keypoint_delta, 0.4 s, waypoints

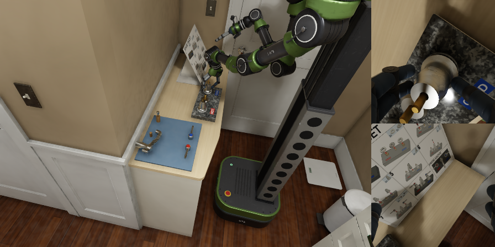R 299 672 1466, -34 77 55, 85 0 52, 126, tips 0 -75 146, 12 74 147, -12 74 147. L 195 911 1251, -29 95 -7, 93 30 21, 45, tips 0 31 145, 12 -30 147, -12 -31 147. Base. Camera 988, 3 71 70, 100 -5 0

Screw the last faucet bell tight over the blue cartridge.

R500500500500500500500500500i500500500m500500500 L486500522508501500548499422t500500500i500499500m500499500 B500500500
